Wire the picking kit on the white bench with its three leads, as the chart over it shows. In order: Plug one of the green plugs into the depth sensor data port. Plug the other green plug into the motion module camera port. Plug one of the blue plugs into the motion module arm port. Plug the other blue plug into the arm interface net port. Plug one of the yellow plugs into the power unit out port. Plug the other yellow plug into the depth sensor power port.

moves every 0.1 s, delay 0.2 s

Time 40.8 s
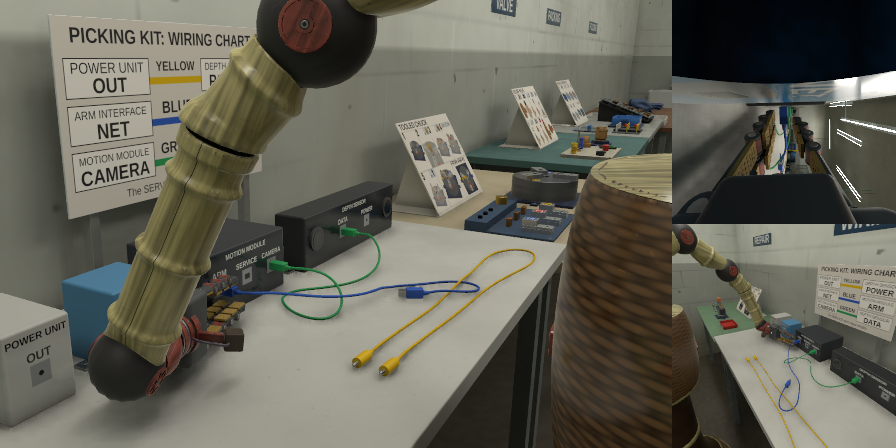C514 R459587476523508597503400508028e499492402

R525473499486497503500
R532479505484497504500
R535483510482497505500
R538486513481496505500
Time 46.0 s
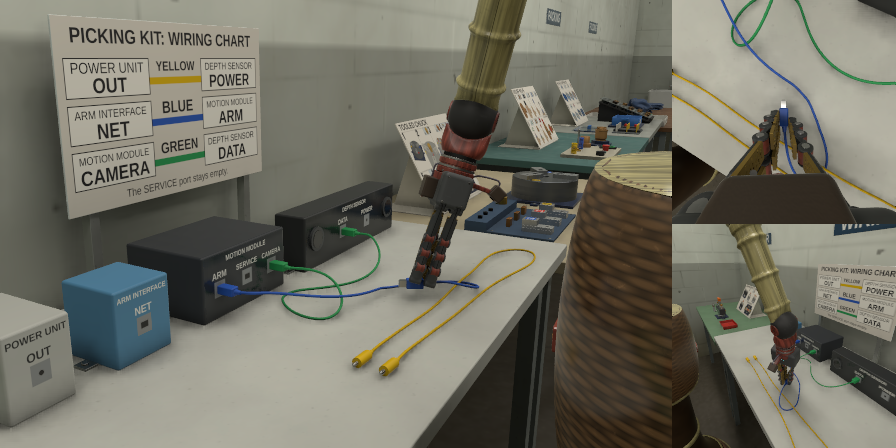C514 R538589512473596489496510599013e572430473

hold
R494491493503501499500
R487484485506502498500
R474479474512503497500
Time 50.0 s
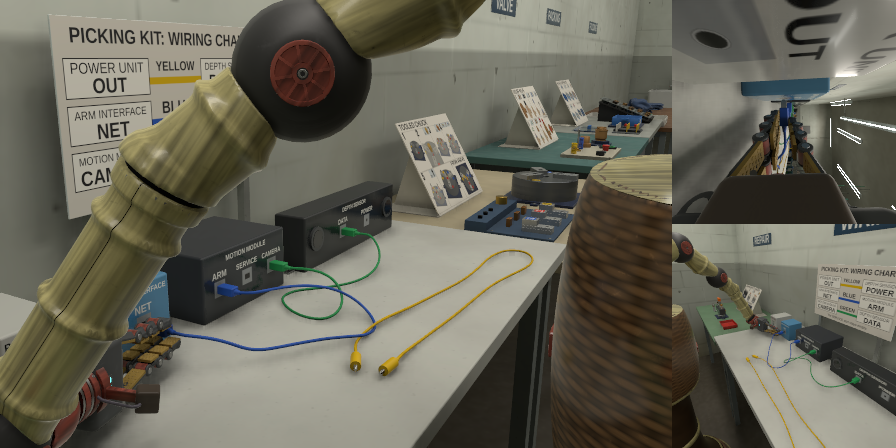C514 R442588442523509597503400509013e497501380

R493498505
R492498506
R492498506
R492498506
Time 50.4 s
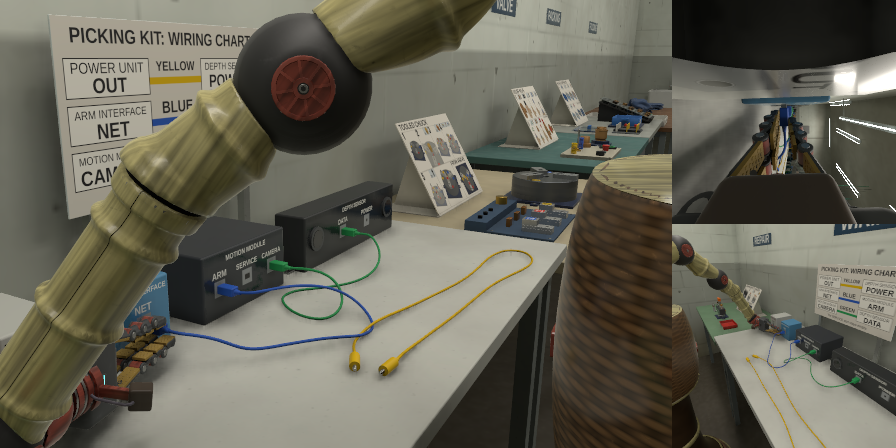C514 R441588443524508597503400508013e496505381

R496498504
R500498502
R502498500
R503498500
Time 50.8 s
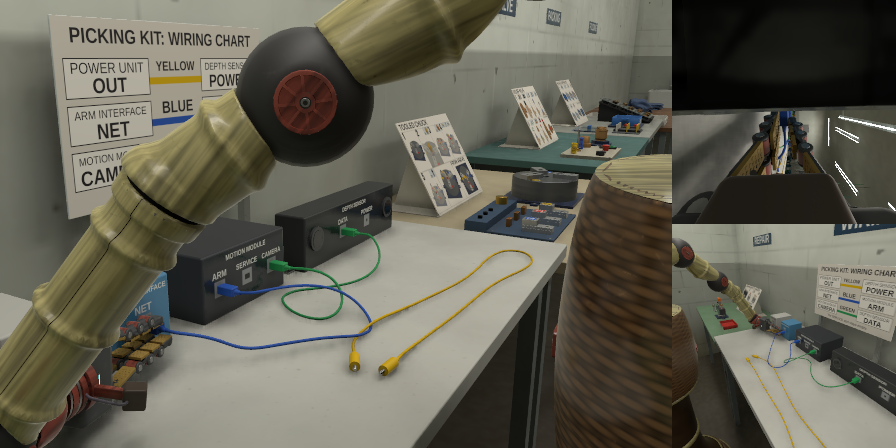C514 R440588443524508597503400508013e496507381

hold
hold
R502498500500500500515
hold
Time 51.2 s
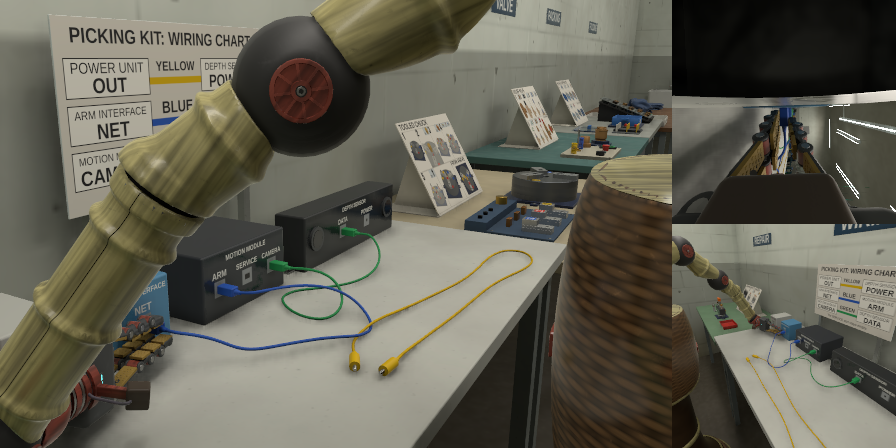C514 R440588443523508597503400508013e496505381

hold
hold
hold
hold
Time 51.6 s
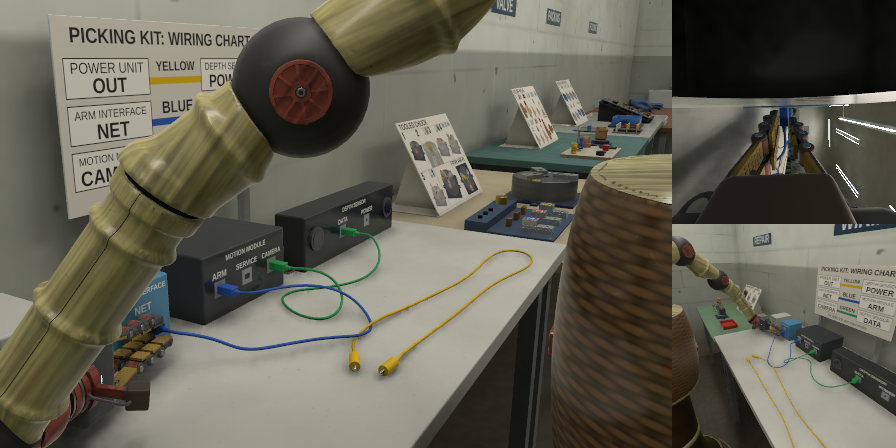C514 R440588443523508597503400508018e496505381

R502497499
R501496491
R500493484499500500500
R504485482494502496500
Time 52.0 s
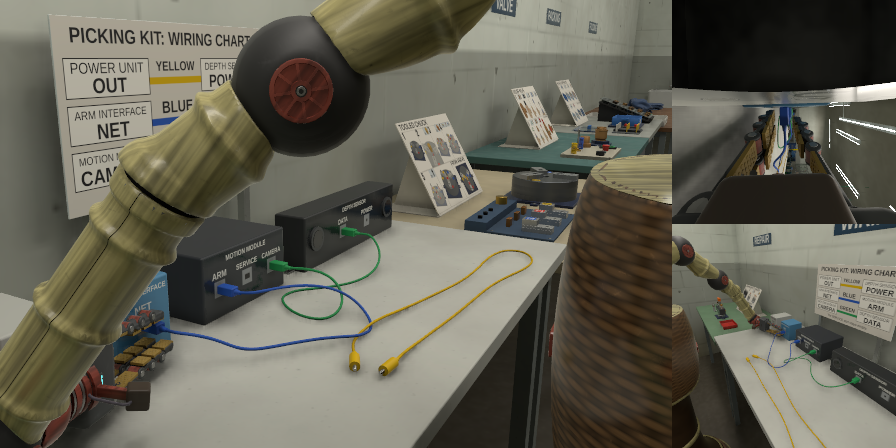C514 R440587442523508597503400508028e496504380

R510477487489505492500
R516474493482506487500
R521478498478507484500
R524482500475506483500
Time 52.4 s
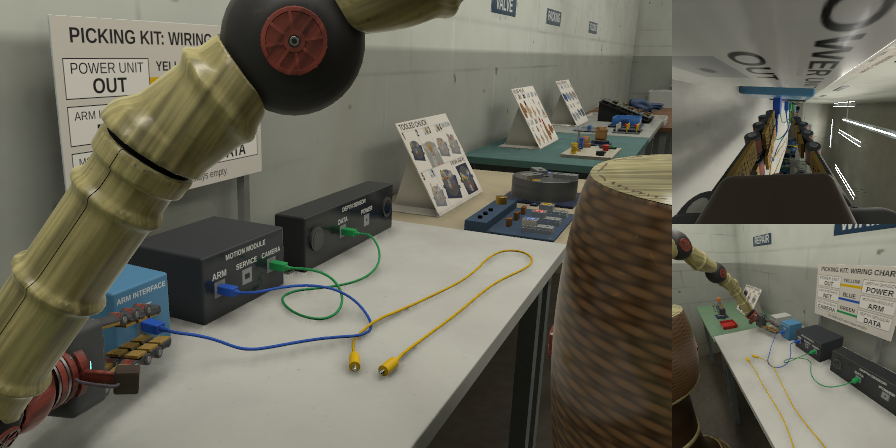C514 R443581436528519594493403521028e495490378

R526486502473504483500
R527488503472502484500
R528489505472500485500
R531491506471498487500
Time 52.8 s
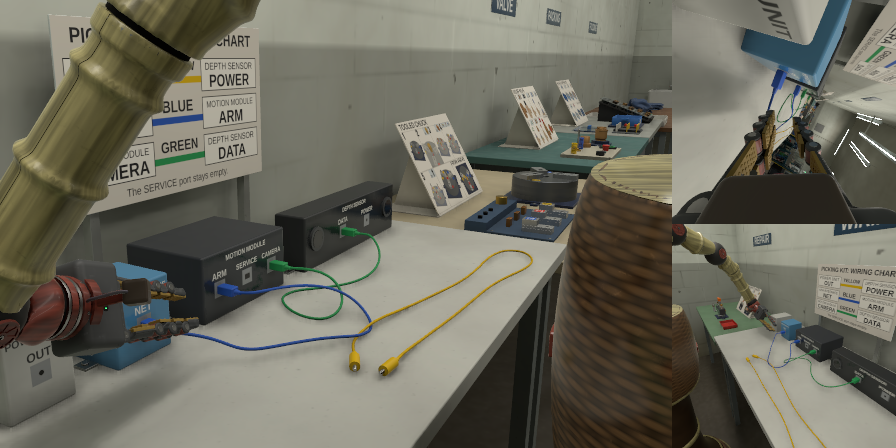C514 R451576436538539584476417550028e495473381

R532493507471496488500
R532494507471494489500
R532496507471492490500
R532497508471491492500
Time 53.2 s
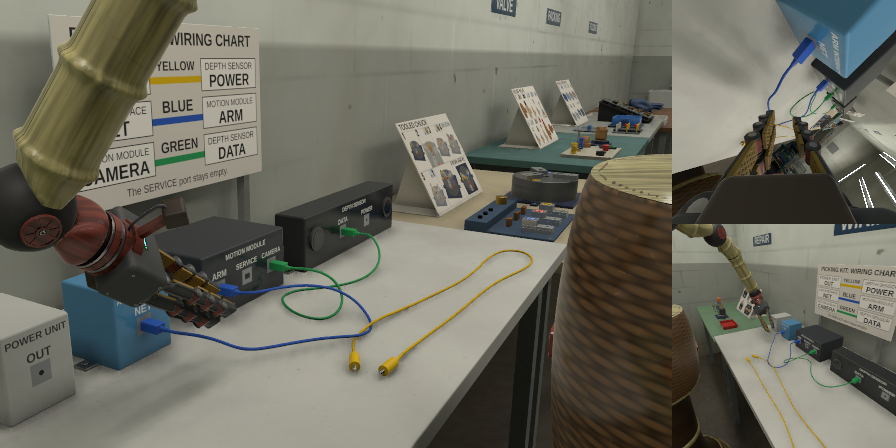C514 R464573439544563564458452577028e501448392

R534499509471489493500
R534500509472487495500
R533500509472485497500
R533502509473484499500
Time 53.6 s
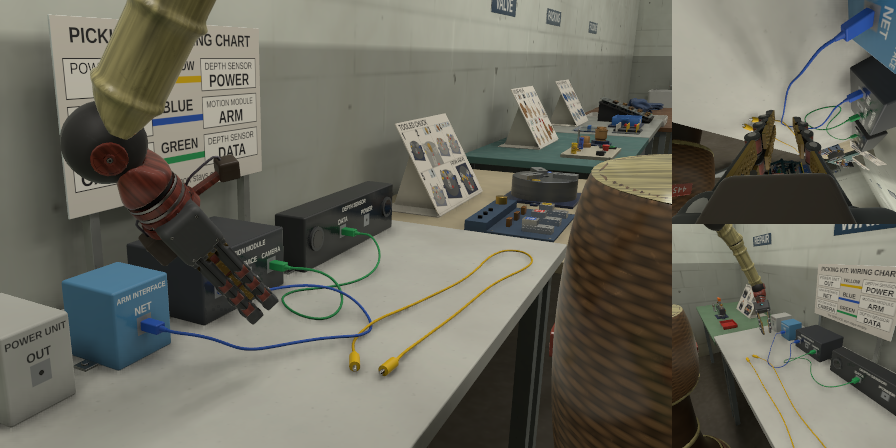C514 R475573442543578545444484581028e506436400

R532503510474483501500
R532505509475482503500
R531505509476481505500
R531507509478480507500
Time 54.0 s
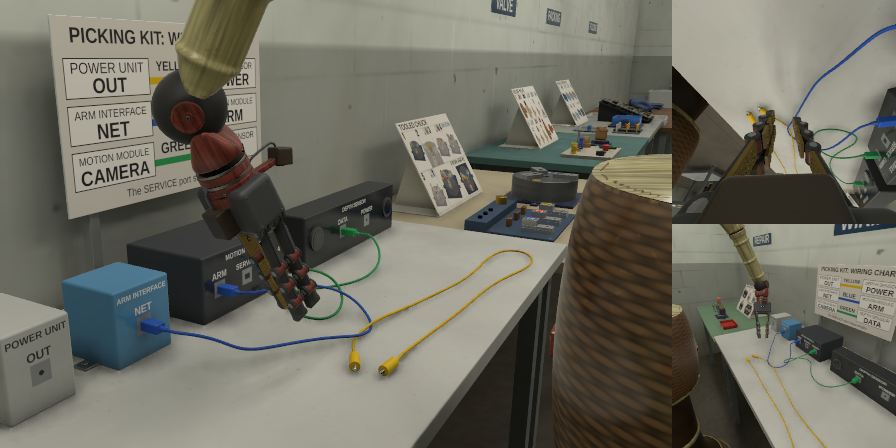C514 R489576446534592520424515563028e518423414

R529508508479479509500
R527510507480479511500
R524511507481480512500
R521512506484480513500
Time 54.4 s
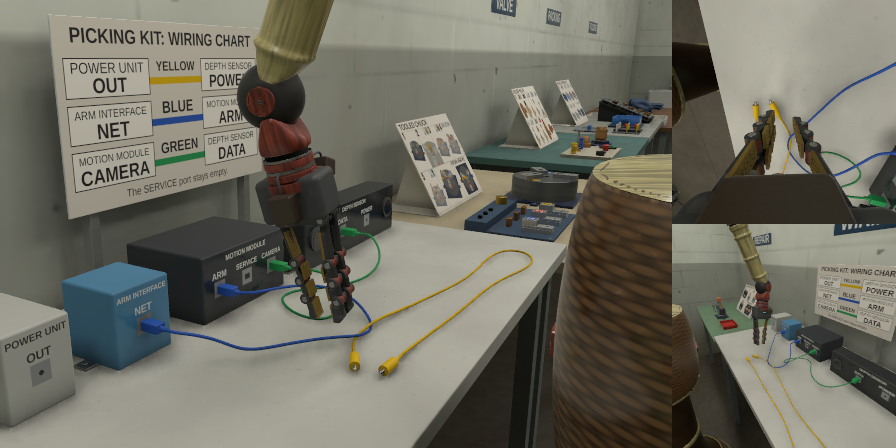C514 R499579449522597502410520538028e526419424

R517513505486481515500
R512511503489484513500
R506508502493489511500
R502504500496493506500
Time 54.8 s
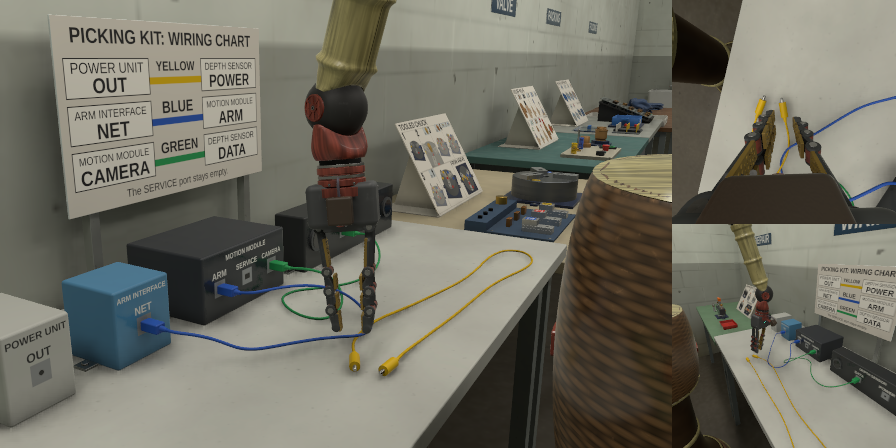C514 R506585451506598484401507509028e534419436

hold
hold
hold
hold
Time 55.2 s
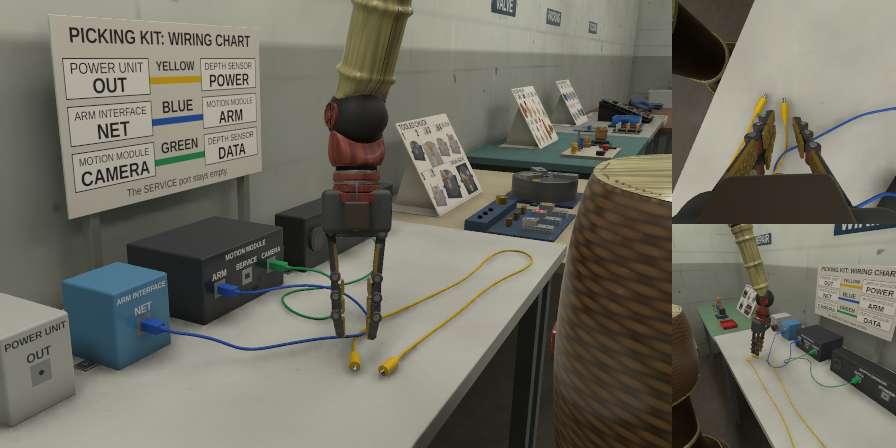C514 R507587452500598479400501501028e537422440

hold
hold
R502498499
hold
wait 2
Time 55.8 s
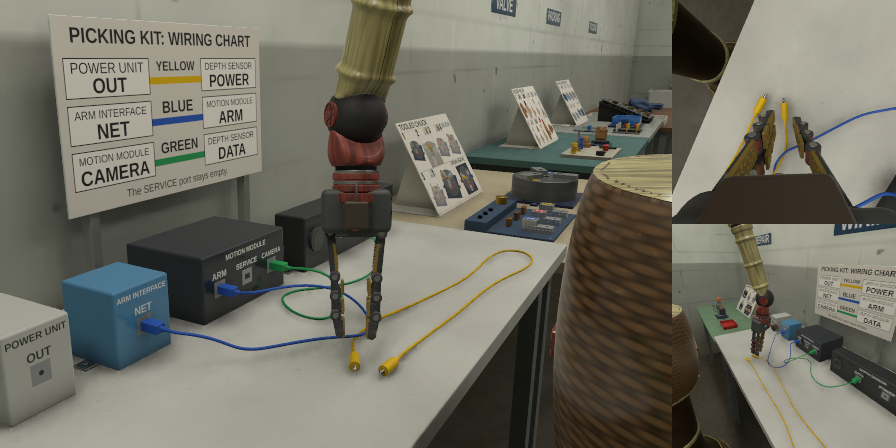C514 R507586451500598479400501501028e537422440

R501505498
R501512496500500501496
R501515495
R500513496
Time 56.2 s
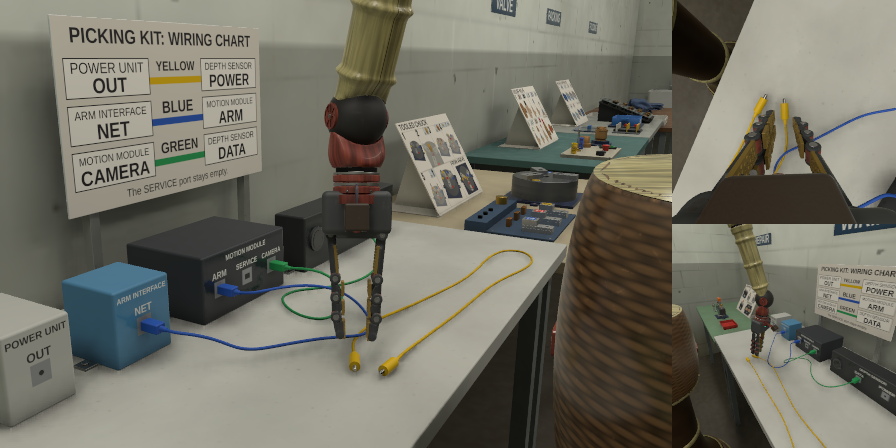C514 R507588451501598479400501501028e537422440

R501511496
R501509497
R500504499
hold
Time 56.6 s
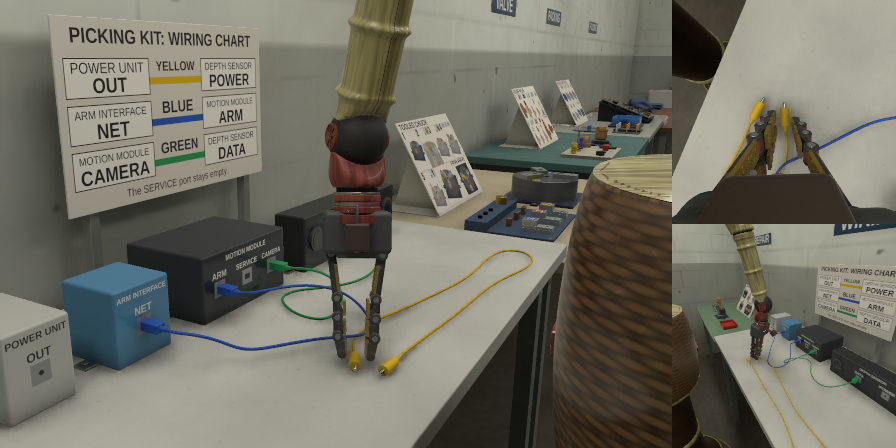C514 R507594449500598479400500501024e535428441

R501499499500500500476
hold
hold
R501499500
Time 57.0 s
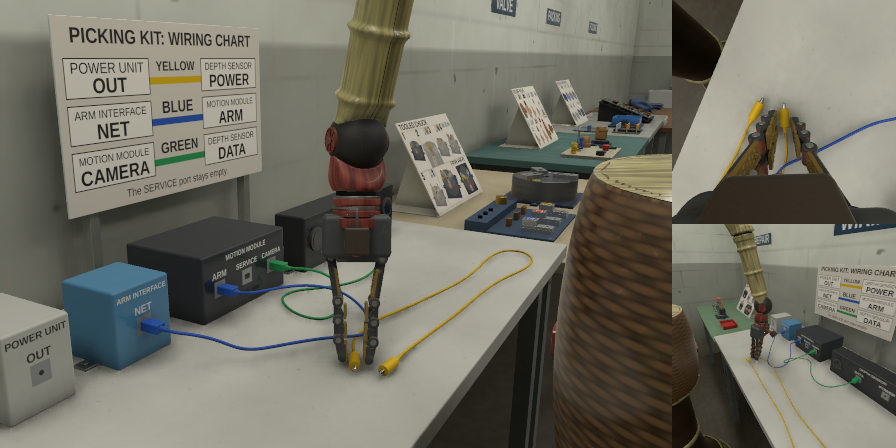C514 R507595449500598479400500501017e535428441

hold
hold
R501498500
R501491500
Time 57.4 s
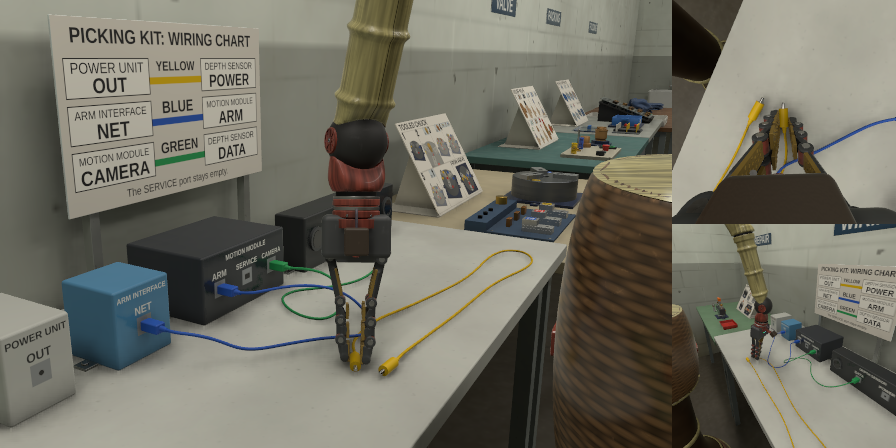C514 R507595449500598479400500501013e535428441

R501485499
R501486499
hold
hold
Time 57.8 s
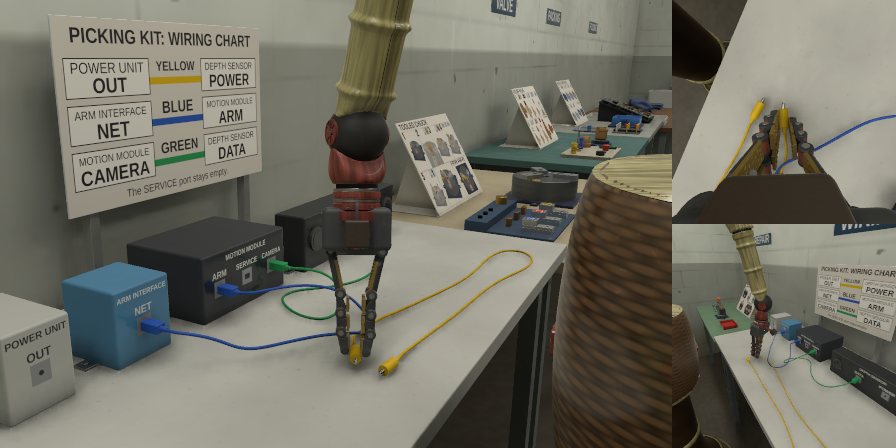C514 R507591449500598479400500501013e536426441

hold
hold
R501498500
R500497499501501501500
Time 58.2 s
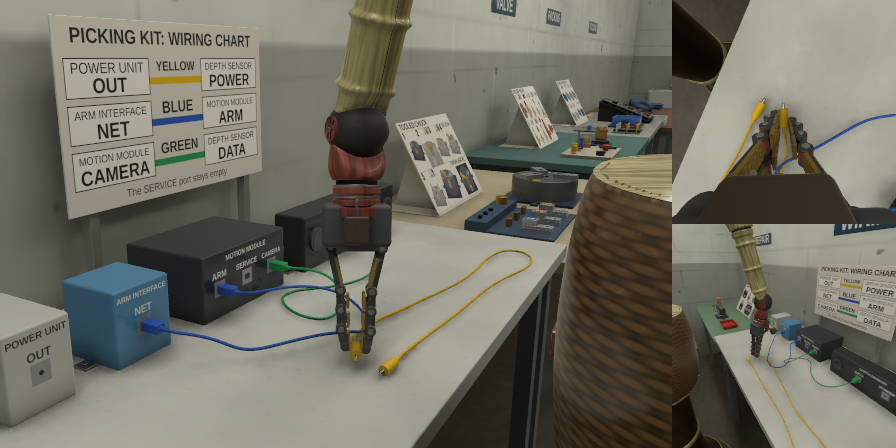C514 R507591449500598479400500501013e536425440

R495492496501505500500
R487486491501510499500
R476482485501519499500
R469482479500526498500
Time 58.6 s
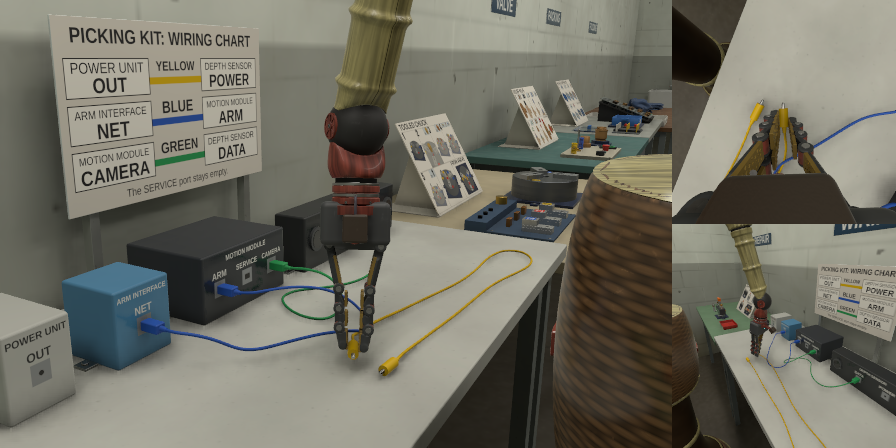C514 R506589449499598480400500505013e536424439

R465484475500530498500
R462486475500530499500
R460489475499530499500
R460491474499530499500
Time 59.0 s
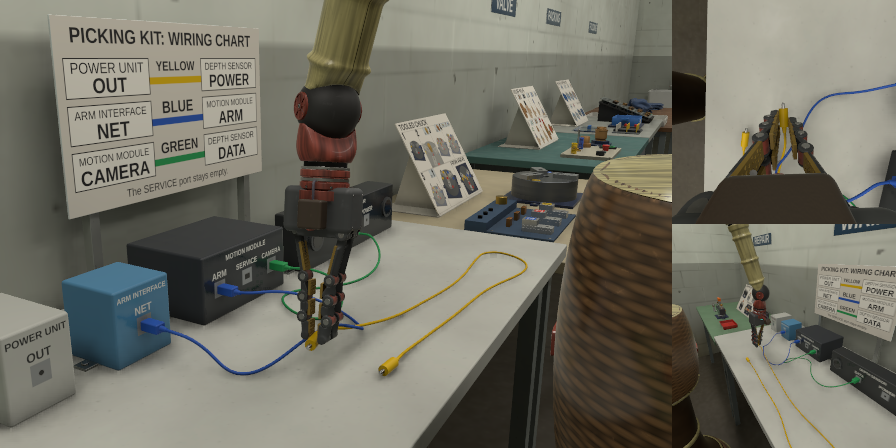C514 R493583440495598482408503540013e532419432

R459492474498530500500
R459493474498531500500
R459494476498531500500
R460496476497530500500
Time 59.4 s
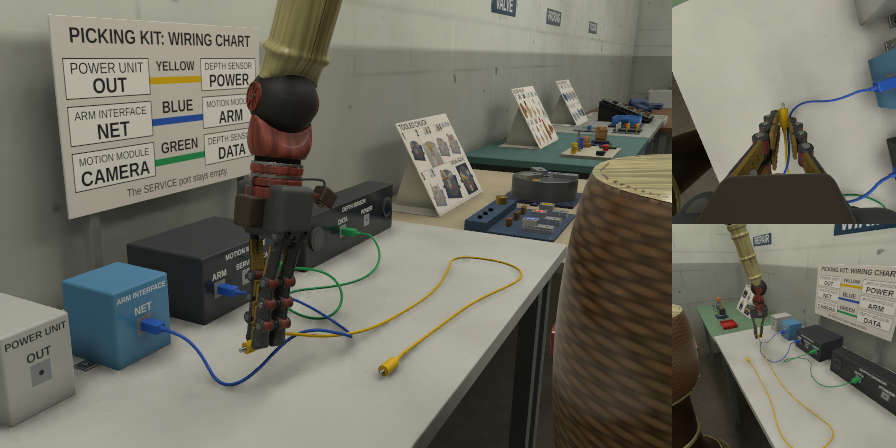C514 R474580428489598485437505578013e523417420

R459498477497530501500
R459498478497530501500
R460499479496531501500
R460500481495531501500
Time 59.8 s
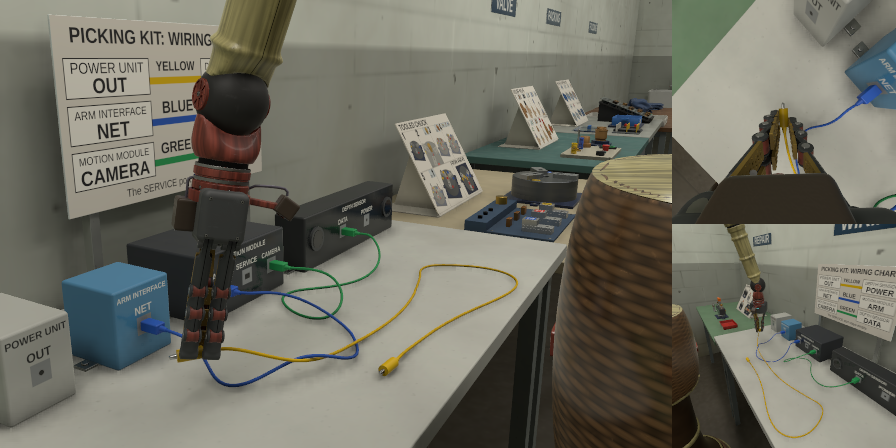C514 R459579419484598487470508595013e517418415

R461502483495530501500
R462503485495530501500
R465505489495530502500
R469506494495528502500
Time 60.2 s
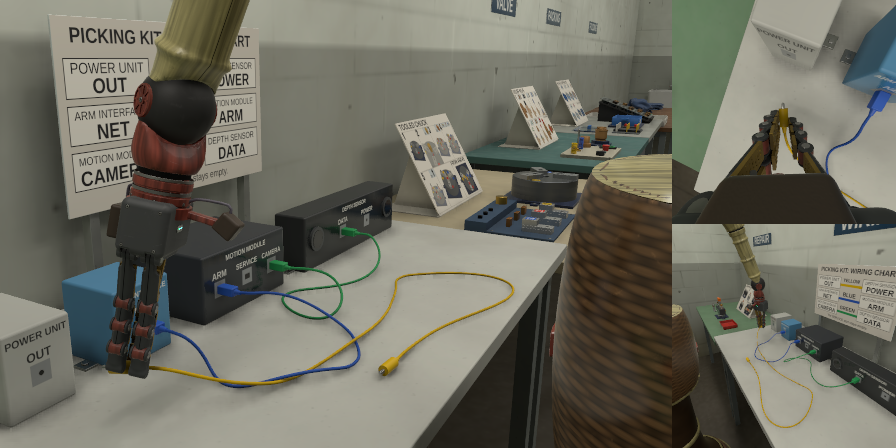C514 R442580411479597489511513598013e510421408

R477506499495522502500
R486504502496516502500
R494501503
R500499501500503501500
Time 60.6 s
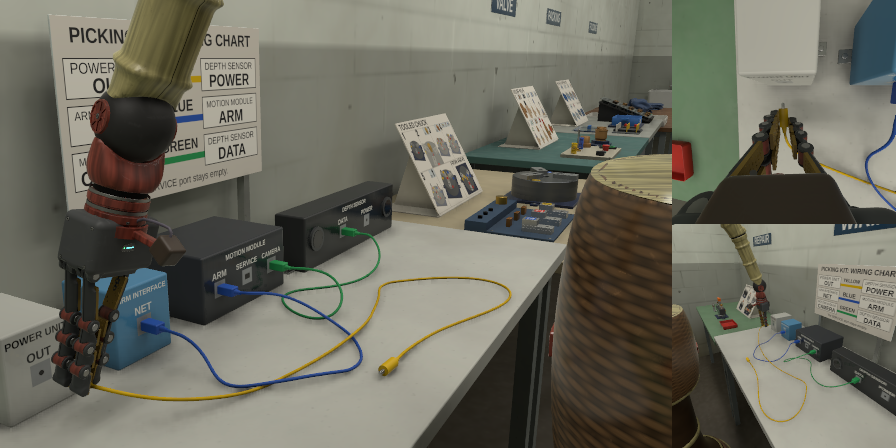C514 R430583409474596491544520587013e504426405

hold
hold
hold
hold
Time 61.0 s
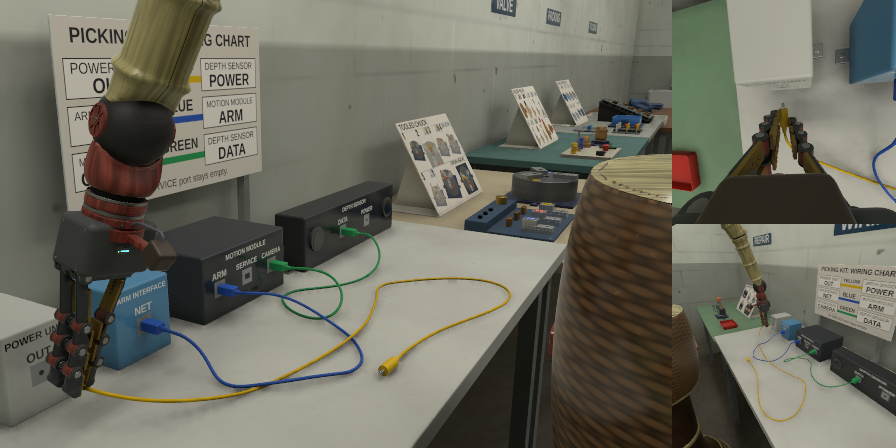C514 R429584409473596492548521585013e503428405

hold
R502498502
R502498502
hold
hold
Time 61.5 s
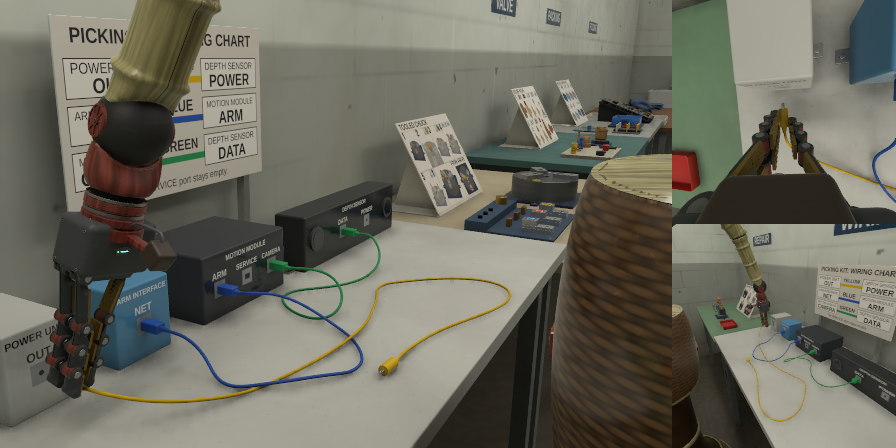C514 R429584409473596492548521585013e503428405

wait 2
R498499503
R493499506
R490499507499501500500
R491498506
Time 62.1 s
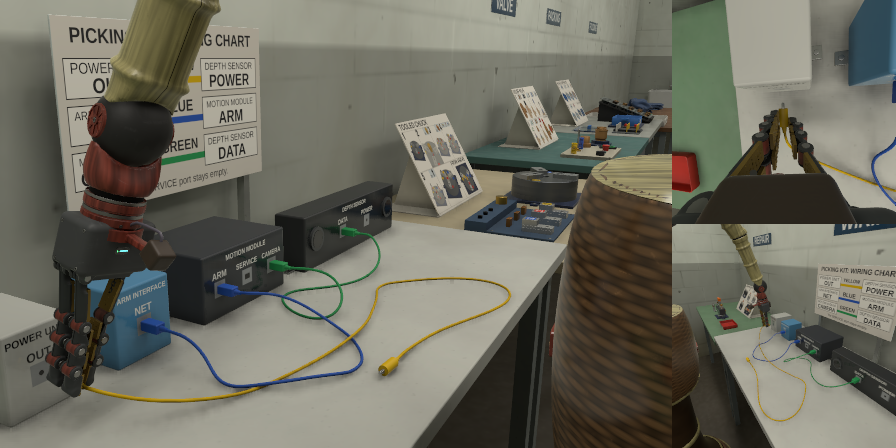C514 R428584410473596492548521585013e503428405

R493498504
R495498504500500501500
R495498504
R494497505
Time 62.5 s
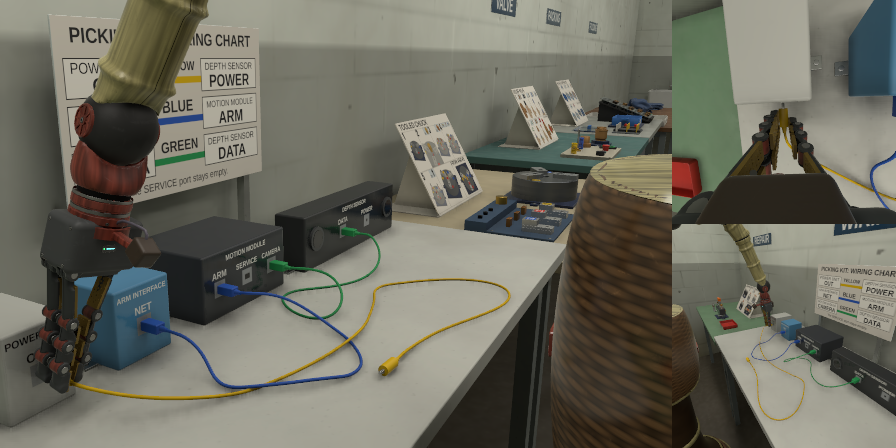C514 R424584412473596491549521584013e502430407

R493498505
R492498506
R493498505
hold
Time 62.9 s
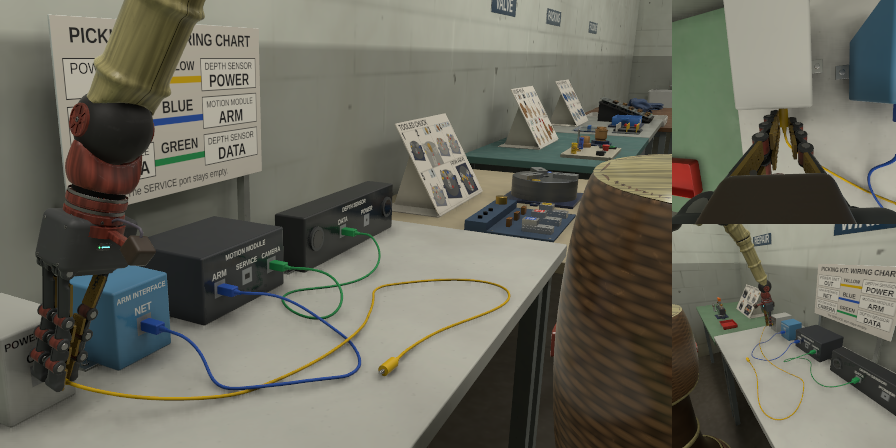C514 R423584413474596490549522585013e501432408

R498498502
R503498500
R504498499
hold
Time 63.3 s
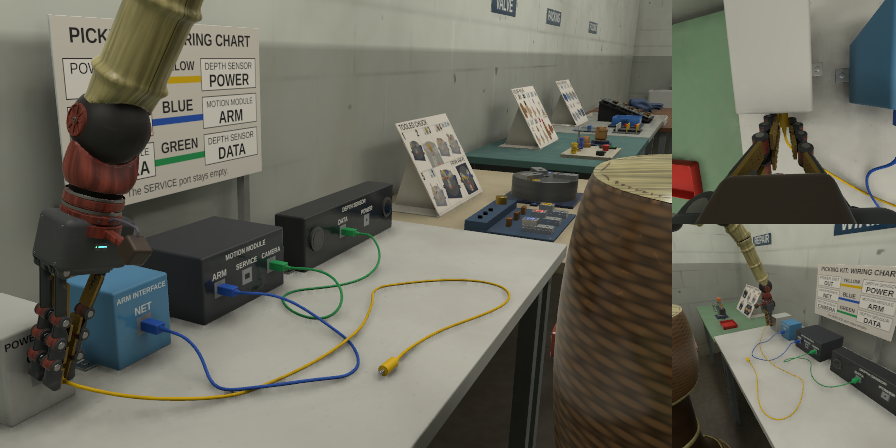C514 R422584413473596491549522585013e501432408

hold
hold
R504498500500500500514
hold
hold
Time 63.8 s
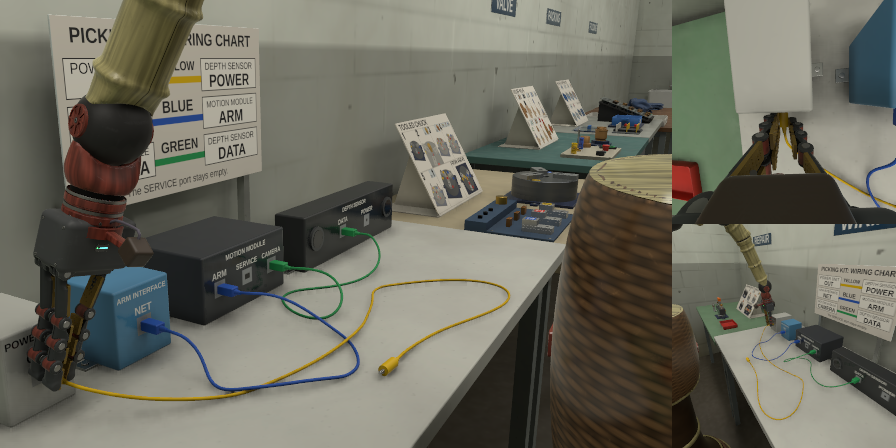C514 R422584413473596491549522585013e501431407

hold
hold
hold
R501497500
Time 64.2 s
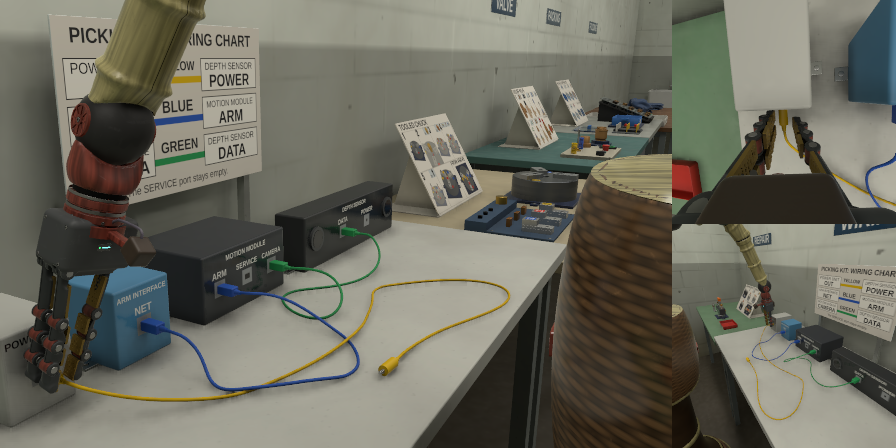C514 R423584413473596491549522585028e501431407

R504490500
R509482501500499500500
R519478503501495500500
R531479505502489500500
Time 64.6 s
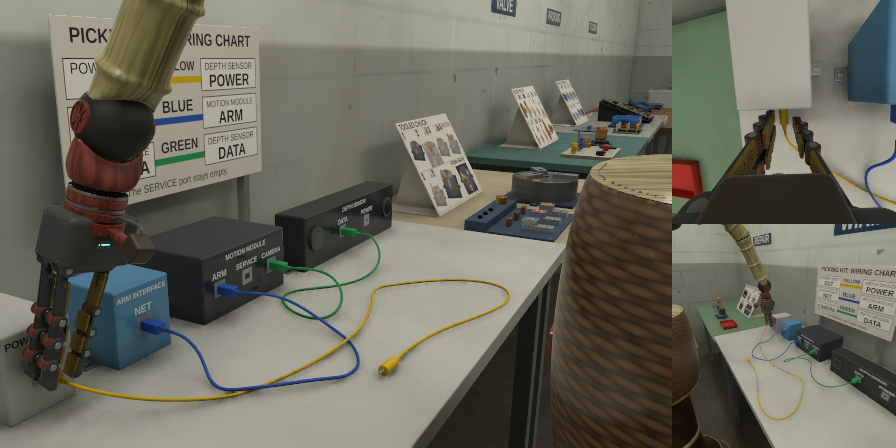C514 R423582413473596491549522585028e502430407

R545484510504483500500
R554488515504478500500
R559493518504476499500
R559495520504477499500
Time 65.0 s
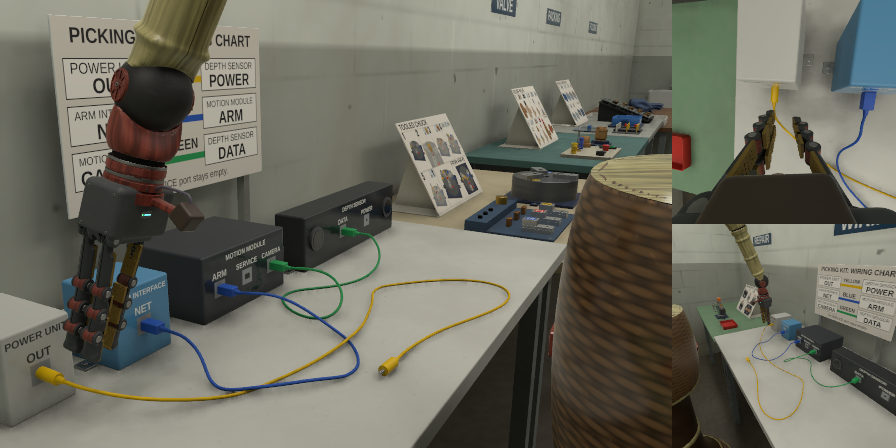C514 R439575417474596490529517594028e512418410

R559497520504478499500
R559498520504478500500
R560500520504478500500
R560502521504478500500
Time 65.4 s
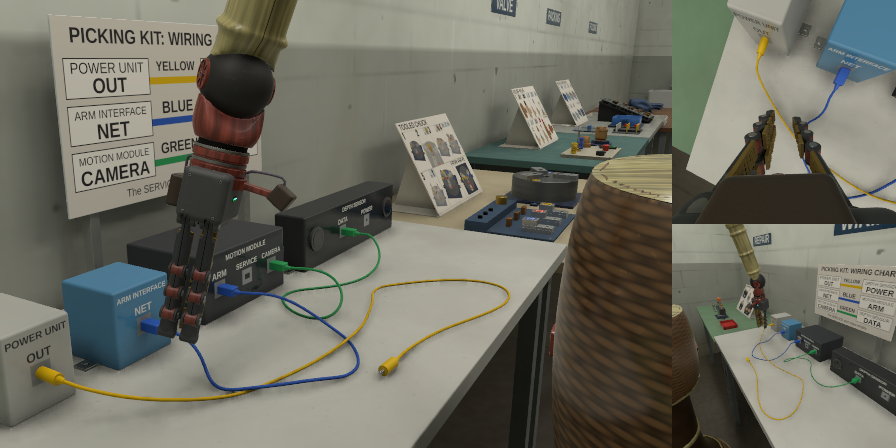C514 R459573424477597488502513599028e520414414

R560503522503477499500
R559504522503477499500
R558505522503477500500
R558507521503477500500
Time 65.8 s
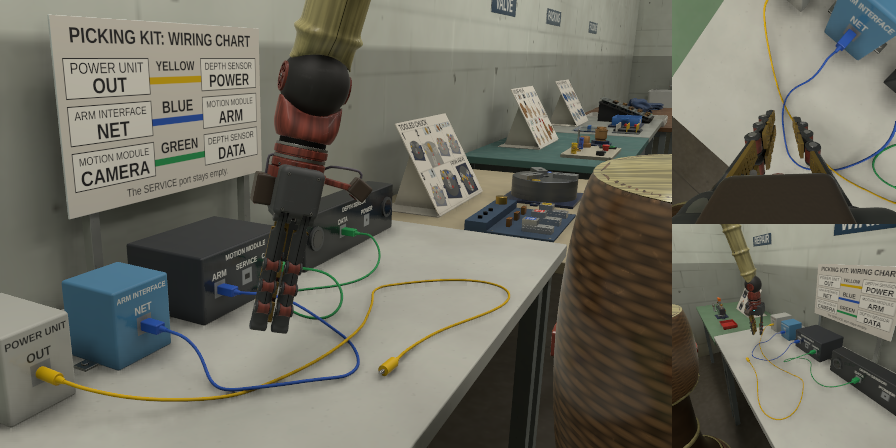C514 R483574432481597486471508595028e534412420

R558509522503475500500
R557512522503474501500
R552515520503473501500
R545518516503474501500
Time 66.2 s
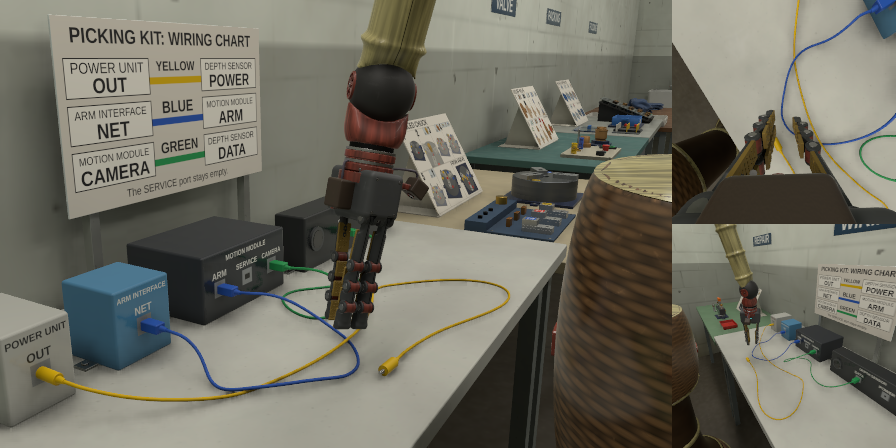C514 R508578442484597484438503578028e550414428

R529517510503478500500
R515515505502484500500
R504508501
R502503500
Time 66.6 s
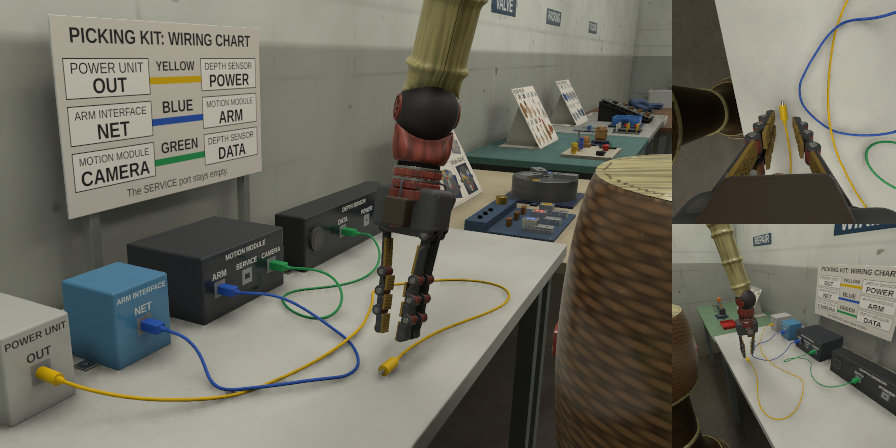C514 R521585447488598482418500558028e555419432

hold
hold
hold
hold
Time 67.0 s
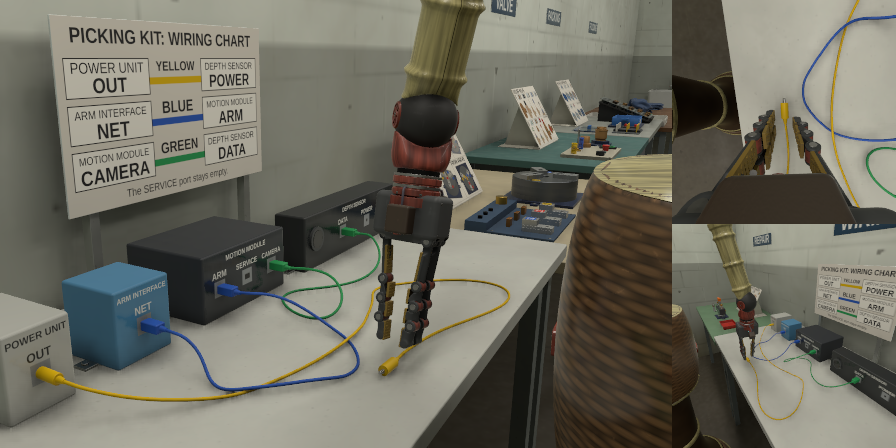C514 R521586447489598482416500554028e555421434

R500499498
R500499498500499500500
hold
hold
R499505498
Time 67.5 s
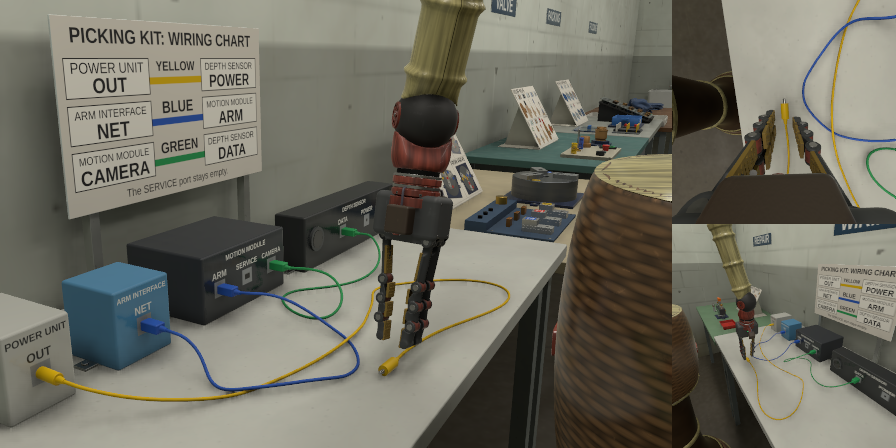C514 R521587447489598482416500554028e554421433

R498511497500500500497
R498514496
R498512498
R499511498
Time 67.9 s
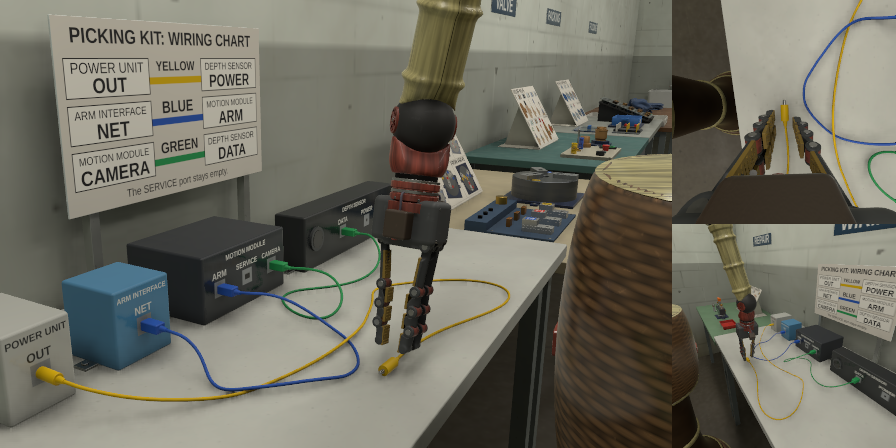C514 R521590446489598482416501554028e552424434

R500509498
R500504499
R501500499
R501499499
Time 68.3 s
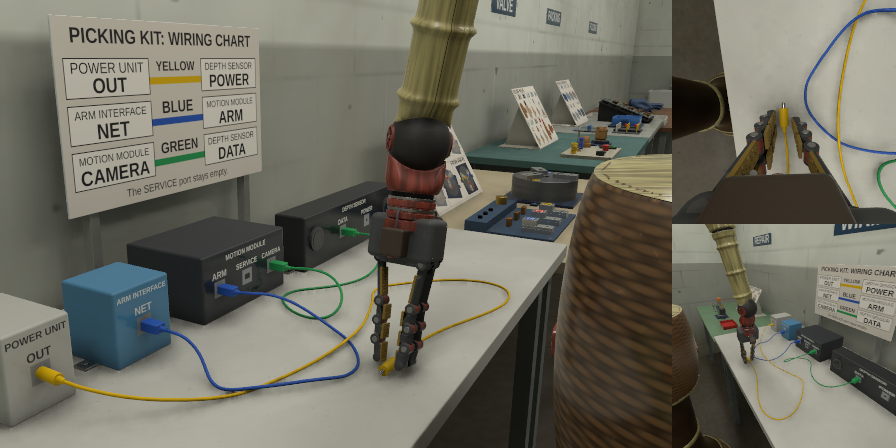C514 R520594446489598482416500554025e551428435

R501499499501499500475
hold
hold
hold
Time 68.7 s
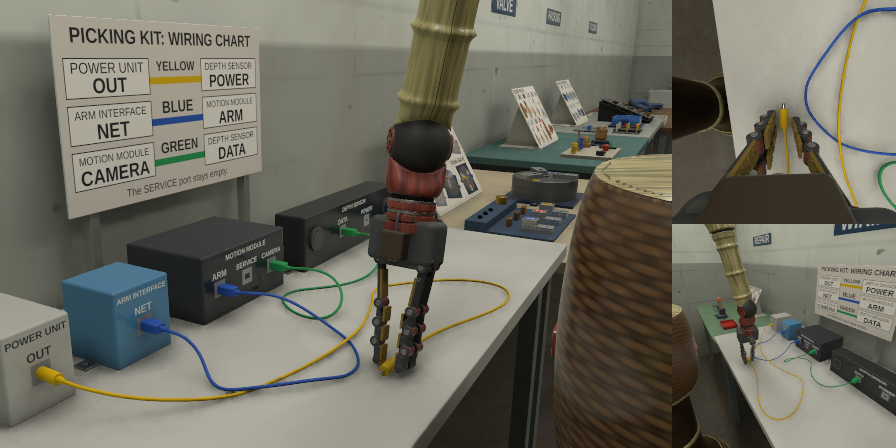C514 R520595446489598482415500553025e551428434

hold
hold
hold
hold
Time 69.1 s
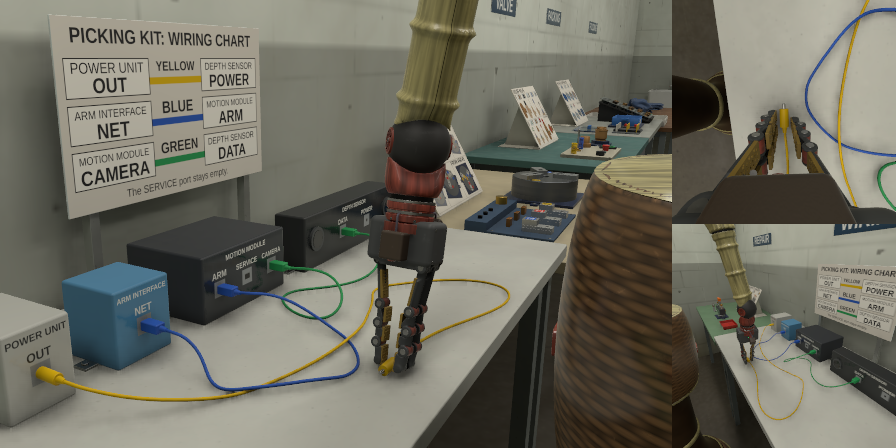C514 R520595445489598483415500553015e551428434

hold
hold
R501497500
R501491500
